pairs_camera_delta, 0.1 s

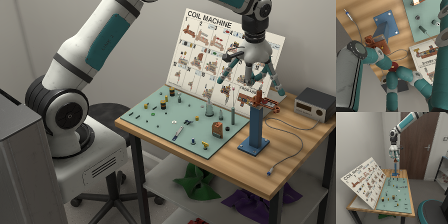R 261 -93 1671, 7 80 59, 42 -56 71, 12, tips 0 -14 132, 97 -31 142, 9 12 132, -8 11 132, -97 -31 142. Base. Camera 1162, -6 -80 -59

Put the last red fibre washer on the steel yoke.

position x=+32 y=+21 z=-37 rotation rx=+0.6 ry=+7.6 rz=+5.6 grip=-12 thumb thumb_x=+0 thumb_y=+3 thumb_z=-2 index index_x=+0 index_y=+0 index_z=+0 middle middle_x=-2 middle_y=-2 middle_z=-3 ring ring_x=+2 ring_y=-2 ring_z=-2 little little_x=-3 little_y=-1 little_z=-2 | base forward=+0 left=+0 turn_left=+0.0
